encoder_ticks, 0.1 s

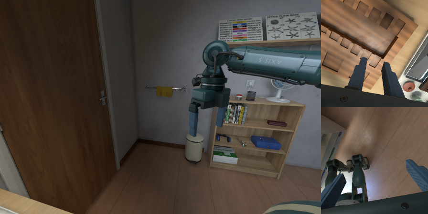R joints -4 122 30 109 -51 100 -148, 336 -344 1115, 0 0 -100, 0 -100 0, 110. L joints 136 99 -110 82 -100 114 37, 291 641 973, 0 0 -100, 82 -57 0, 28. Torso joints 313. Base. Head -30 17. Camera 110 -47 1287, 83 -47 -30, -50 -87 0
2003,3434,2389,3288,1464,3185,367,110,3590,3173,798,2980,906,3345,2471,28,313,0,0,2048,1709,2244

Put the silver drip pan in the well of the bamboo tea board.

2003,3433,2389,3288,1464,3186,367,110,3590,3173,798,2980,906,3346,2471,28,313,4,-2,2044,1709,2244
